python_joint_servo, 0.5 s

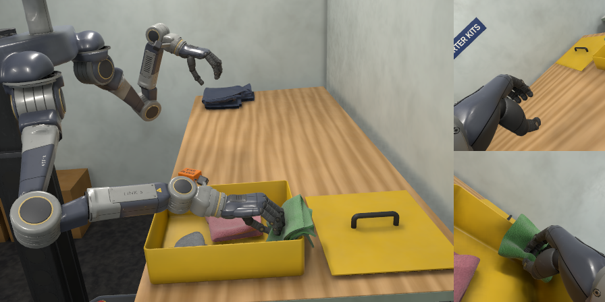R joints 72 53 -101 89 -8 -25 66, 611 -294 80, 54 1 -84, 84 1 54, 9, tips 14 38 123, 21 61 125, 5 63 124, -13 58 122, -28 60 110. L joints 61 53 -29 123 60 -99 5, 449 285 330, 33 -8 -94, -91 24 -34, 46, tips 15 -16 124, 21 -77 126, 4 -78 126, -13 -78 121, -28 -80 109. Torso joints 587. Base. Camera 561 -1159 639, -5 93 -38, 100 2 -8
right.servo_j([1.257, 0.923, -1.755, 1.555, -0.133, -0.435, 1.152])
right.gripper.move(0.009)
right.move_thumb(0.014, 0.038, 0.123)
right.move_index(0.021, 0.061, 0.125)
right.move_middle(0.005, 0.063, 0.124)
right.move_ring(-0.013, 0.058, 0.122)
right.move_little(-0.028, 0.060, 0.110)
left.servo_j([1.059, 0.917, -0.509, 2.139, 1.049, -1.735, 0.084])
left.gripper.move(0.046)
left.move_thumb(0.015, -0.016, 0.124)
left.move_index(0.021, -0.077, 0.126)
left.move_middle(0.004, -0.078, 0.126)
left.move_ring(-0.013, -0.078, 0.121)
left.move_little(-0.028, -0.080, 0.109)
torso.move(0.587)
base.move(0.000, 0.000, 0.000)

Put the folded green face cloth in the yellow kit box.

right.servo_j([1.199, 1.010, -1.817, 1.510, -0.007, -0.463, 1.173])
right.gripper.move(0.000)
right.move_thumb(0.016, 0.046, 0.120)
right.move_index(0.020, 0.055, 0.123)
right.move_middle(0.004, 0.061, 0.124)
right.move_little(-0.028, 0.061, 0.110)
left.move_index(0.021, -0.076, 0.125)
left.move_middle(0.004, -0.078, 0.125)
left.move_ring(-0.013, -0.078, 0.122)
